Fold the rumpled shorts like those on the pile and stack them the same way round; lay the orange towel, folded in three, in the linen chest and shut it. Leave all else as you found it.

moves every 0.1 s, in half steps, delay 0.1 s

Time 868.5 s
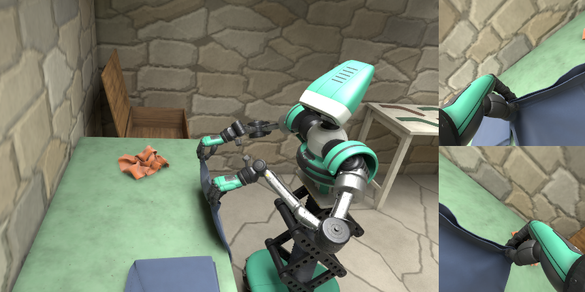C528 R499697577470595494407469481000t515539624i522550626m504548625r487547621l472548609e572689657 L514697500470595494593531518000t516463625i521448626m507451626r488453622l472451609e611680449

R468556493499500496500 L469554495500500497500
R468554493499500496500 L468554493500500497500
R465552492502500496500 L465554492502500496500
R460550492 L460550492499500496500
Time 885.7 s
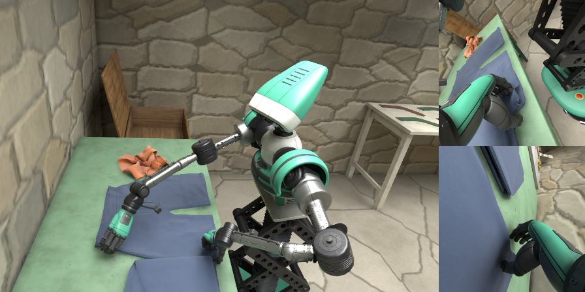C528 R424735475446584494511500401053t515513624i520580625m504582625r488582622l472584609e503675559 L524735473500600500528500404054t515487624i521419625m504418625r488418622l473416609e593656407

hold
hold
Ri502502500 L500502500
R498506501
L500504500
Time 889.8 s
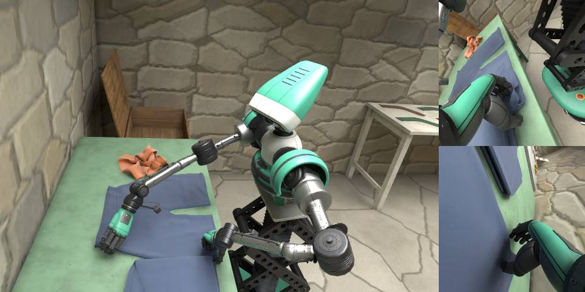C528 R424735475446584490513497401055t515512624i521583625m504582625r488582622l472584609e503676559 L524736473499600500528501404054t515487624i521418625m504418625r488418622l473416609e593656407

Rt500505500i500495500m500495500r500495500l500494500 Lt500495500i500505501m500505500r500505500l500504500
R500506503t500504500i500495500m500495500r500495500l500494500 Lt500496500i500504500m500504500r500505500l500504500
R500506503t500504500m500495500r500495500l500494500 Lt500496500i500505500m500504500r500505500l500504500
Ri500495500m500495500r500495500l500494500 Li500505500m500505500r500505500l500504500
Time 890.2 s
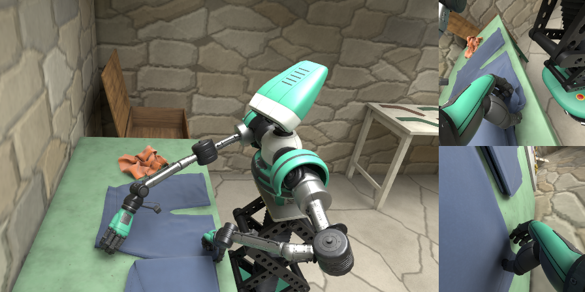C528 R424735475446584490513496401046t514517624i520580625m504575625r488575622l472575609e503676559 L524735473499600501528501404044t515481624i521422625m504423625r488425622l472422609e593656407

Rt501504500i501495500m500495500r500494500l500495500 Lt500497500r500506500l500504500
Rt501504500i501495500m500495500r500494500l500495500 Lt500496500i500504500m500504500r500506500l500504500
Rt501505500i501495500m500495500r500494500l500495500 Li500505500m500505500r500506500l500504500
Rt501505500m500495500r500494500l501495500 Lt500496500r500506500l500505500
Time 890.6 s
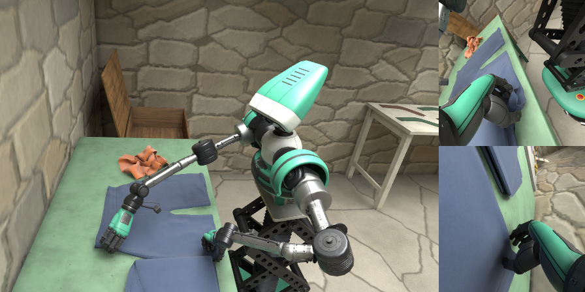C528 R424735475446584490513496401038t515520624i520578626m504568625r488567622l472568609e503676559 L524735474500600501528501404035t515477624i521426625m504428625r488433622l472428609e593656407

Rt500505500i501495500m500495500r500494500l501495500 Lt500496500i500504500m500505500r500506500l500505500
Rt500505500i501494500m500495500r500494500l500495500 L500506497t500496500i500504500m500505500r500506500l500505500
Rt500506500m500495500r500494500l500495500 Lt500496500i500504500m500505500r500506500l500506500
Rt500506500i500494500m500495500r500494500l500495500 Lt500496500i500504500m500505500r500506500l500506500
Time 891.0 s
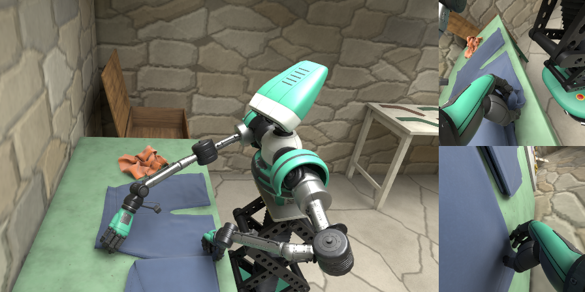C528 R424735475446584490513496401030t515524625i521576626m504562625r488561622l472562609e503676559 L524735474499600501528501404028t515473624i521430625m504432625r488439622l472433609e593656407

Rt500506500i500494500m500495500r500494500l500495500 Lt500495500i500504500m500505500r500506500l500506500
Rt500506500i500493500m500495500r500494500l500495500 Lt500495500i500504500m500505500r500506499l500506500
Rt500506500i501492499m500495500r500494500l500495500 Lt500495500i500504500m500505500r500506499l500506500
Rt500506500i501492499m500495500r500494499l500495500 L499504496t500495500i500504500m500505500r500506500l500506500
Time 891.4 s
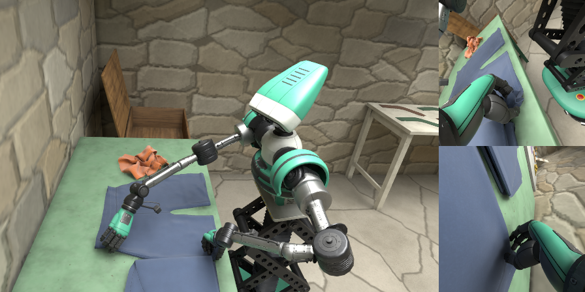C528 R424735475446584490513496401019t515531625i520573626m504556625r488553622l472556609e503676559 L524735474499600501528501404018t515468625i521434625m504436625r488446622l472441610e593656407

Rt500506500i501492499m500495500r500494499l500495500 Lt500495500i500504500m500505500r500505500l501506500
R498508504t500506500m500495500l500495500 L499506496t500495500i500504500m500506500r500505500l501506500
Rt500506500i501494500m500495500r500498500 L500506497t500494500i500504501m500506500l500506500
R498510504t500507500i501493500m500495500 Lt500494499i500504500m500501499
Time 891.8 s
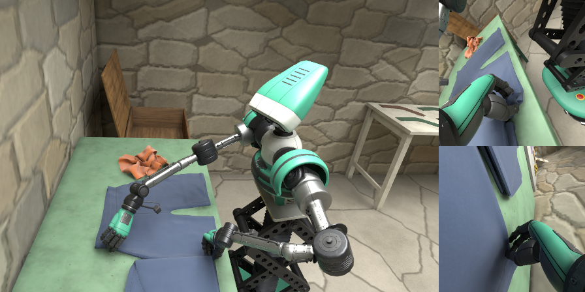C528 R424735475446584490513496401007t515538625i521569626m504550626r488547621l472550609e503676559 L524735473499600500528501404009t515464625i521439625m504441626r487452622l472448610e593656407

Rt501507499 Lt500493499i501505500
R498510504t501508499i500491499 Lt500492499i501507499
Ri500490499 L500504497i500502499
Ri500490499 L500506497t501489497i499506498m500503500r500495499l501495500
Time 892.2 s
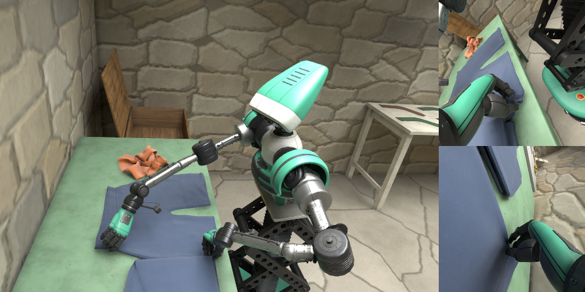C528 R424735475446584490513496401000t515542625i521566626m504548626r488547621l472549609e503676559 L524735473499600500528500404005t515461626i521442626m504441625r487453622l472451610e593656407

Ri501491499 Lt503475489i499514495m501507498r500496499
R497510507i501490499 Lt505463479i499521491m501511495
R499510506i501490499 Lt505462478i499523490m501511495
R499510506i500489499 L500504497
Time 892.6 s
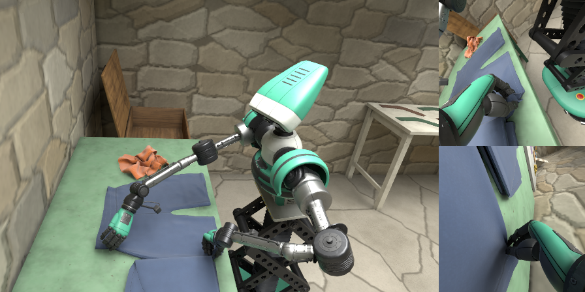C528 R424734474446584490513496401000t515543626i521560627m504548627r488547621l472549609e503676559 L524735473500600500528500404000t516457624i523442626m504441625r487449621l473446610e593656407

Ri500488498
Rt500505498
Rt501520493i499485495m500494497 L499506498
Rt504536484i498479491m501491494
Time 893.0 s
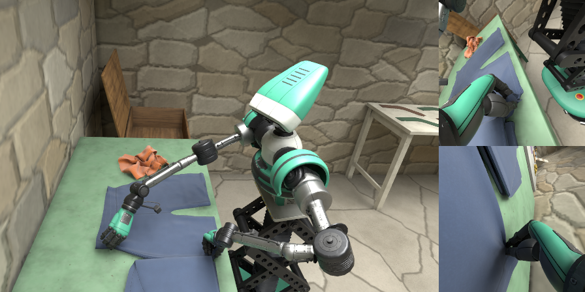C528 R424734475446584490513496401000t515541626i522555627m504548626r488547621l472549609e503676559 L525735473500600500528500404000t514456624i518441626m504442625r487449621l473446610e593656407

Rt506546476i497474488m501488493
Rm501489493 L499504498
hold
Rt506541477
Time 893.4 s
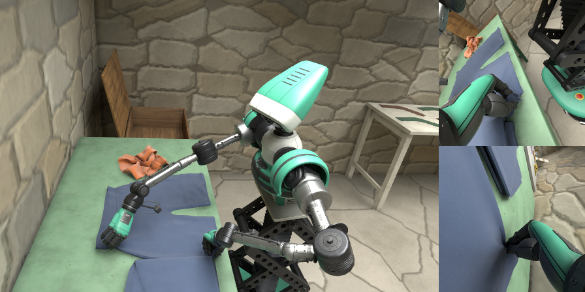C528 R424734475446584490513496401000t514547624i522557627m504547626r488547621l472549609e503676559 L525735473500600500528500404000t514456624i518441626m504442625r487449621l473446610e593656407

R500510503i497475488
Rt506533480 L499506498
hold
hold
L499504498
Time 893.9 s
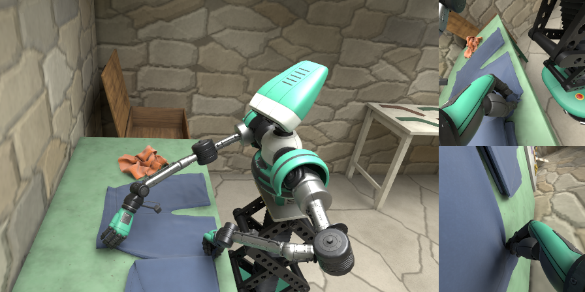C528 R425734475446584490513496401000t514554622i522553626m504547625r488547621l472549609e503676560 L525735473500600500528500404000t514456624i518441626m504442625r487449621l473446610e593656407

hold
hold
hold
hold
L497506500
hold
L499504498
hold
hold
hold
hold
L499506498
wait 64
R501504504500504497500i497478490
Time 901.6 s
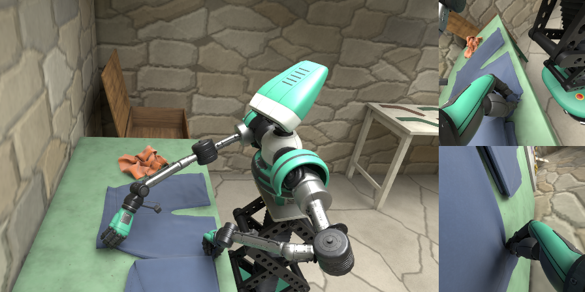C528 R425734475446584490513496401000t514554622i522553626m504547625r488547621l472549609e503676560 L525735473500600500528500404000t514456624i518441626m504442625r487449621l473446610e593656407

R501498504500510493500t505520489i498488495m501498497r499506501l499506501
R501490502500516486500t502490501i499507499m500517501r499518502l497520503e491484501
R502484499499518481500t501462504i499525500m500528501r498533501l500533501e492472496
R503484498499520481500t501461504i500523500m499532501r500526500l500526500e495472493
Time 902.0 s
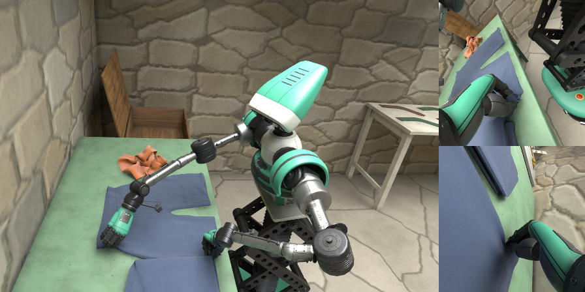C528 R425733475452587494504495400000t515554621i522559627m504553625r486558623l470561612e502675561 L525735473500600500528500404000t514456624i518442626m504442625r487449621l473446610e593656407

R503488498497522482500t501468502i499519499m500522500r502514499l501516498 L499506498500500500500
R503490498497522482500t500483499i499510499m501511499r502508499l502507498
R503492498499522481500m501504499
R502494496499522481500
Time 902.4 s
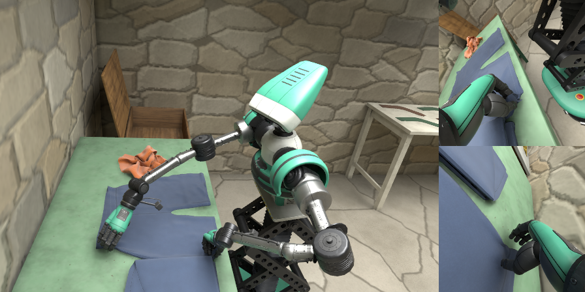C528 R426731475464593499487494401052t515514625i521582626m504582626r488580622l471584610e501670559 L525735473500600500527501404000t514456624i518442626m504442625r487449621l473446610e593656407

R502496496497520482500
R503498498497516485500
R502498499498512490500
R500500497501506494500
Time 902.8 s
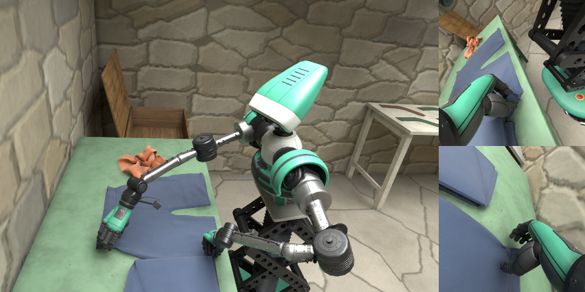C528 R427730475476597501473495404057t515511625i521583626m504583625r488583622l472585609e503668554 L524735473500600501527501404000t514456624i518442626m504442625r487449621l473446610e593656407

hold
R500500500500500500500
hold
hold
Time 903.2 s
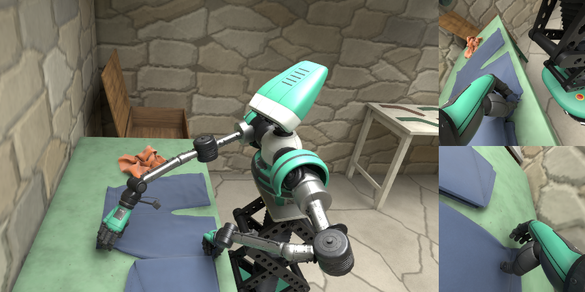C528 R428730475477597502471495404057t515511625i521583626m504583625r488583622l472585609e504668552 L524735473500600501527501404000t514456624i518441626m504442625r487449621l473446610e593656407

hold
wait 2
R499500498
R499502498
hold
